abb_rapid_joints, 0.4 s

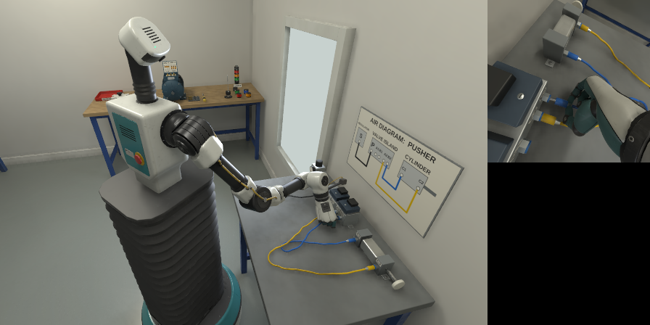R joints 21 25 61 -2 -86 131, 438 -533 22, 37 1 -93, -67 -69 -27, 0, tips 16 37 106, 19 55 108, 7 45 63, -10 43 56, -22 42 51. Torso joints 398. Base. Camera -447 -730 892, 66 51 -55, 61 -79 -1
MoveAbsJ [21.4,25.1,61.0,-1.6,-86.0,131.2], vmax, fine, tool0;
g_MoveTo 0.0;
Set_thumb [15.7,36.7,105.8];
Set_index [18.7,54.8,107.9];
Set_middle [6.8,45.5,62.5];
Set_ring [-10.3,43.1,56.0];
Set_little [-21.9,41.7,50.6];
Set_torso [398.0];
Set_base [0.0,0.0,0.0];

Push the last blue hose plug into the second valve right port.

MoveAbsJ [25.4,25.4,55.7,-2.3,-83.4,129.7], vmax, fine, tool0;
g_MoveTo 0.5;
Set_thumb [19.9,56.2,93.9];
Set_index [22.7,35.6,94.8];
Set_middle [6.8,45.6,62.5];
Set_ring [-10.7,42.5,55.8];
Set_little [-21.4,41.7,50.5];
